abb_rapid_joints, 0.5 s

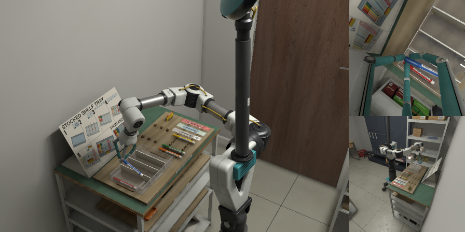R joints 101 9 -82 86 -104 92 68, 577 129 125, 33 4 -94, -94 -12 -33, 11, tips 0 -11 199, 11 6 199, -11 6 199. Torso joints 284. Base. Camera -609 1147 1491, 52 -62 -59, -77 -64 0
MoveAbsJ [100.7,9.4,-82.0,86.0,-103.5,92.4,68.1], vmax, fine, tool0;
g_MoveTo 11.2;
Set_thumb [0.0,-10.6,198.6];
Set_index [11.0,6.1,199.5];
Set_middle [-11.1,6.4,199.5];
Set_torso [283.9];
Set_base [0.0,0.0,0.0];

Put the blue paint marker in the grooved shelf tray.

MoveAbsJ [97.7,10.2,-83.7,86.7,-105.4,90.0,68.4], vmax, fine, tool0;
g_MoveTo 0.0;
Set_thumb [0.0,-7.3,197.7];
Set_index [1.0,3.1,196.5];
Set_middle [-0.1,2.4,195.5];
Set_base [-0.1,0.1,0.0];
